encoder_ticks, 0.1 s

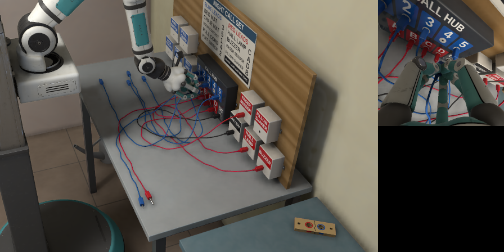R joints 5 41 131 1 -44 109, 618 -47 153, 79 -7 -60, -28 -93 -26, 5, tips 0 -9 141, 7 -2 140, 6 8 141, -3 13 143, -11 -10 144. Torso joints 791. Base. Camera -97 -1507 1201, 35 72 -60, 92 -40 5
2101,2513,3535,2056,1543,3285,5,0,-9,141,7,-2,140,6,8,141,-3,13,143,-11,-10,144,791,0,0,2048

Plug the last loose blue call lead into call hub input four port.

2109,2558,3471,1993,1553,3292,17,0,9,127,-18,6,118,-11,-15,116,11,-18,115,19,9,115,791,0,0,2048
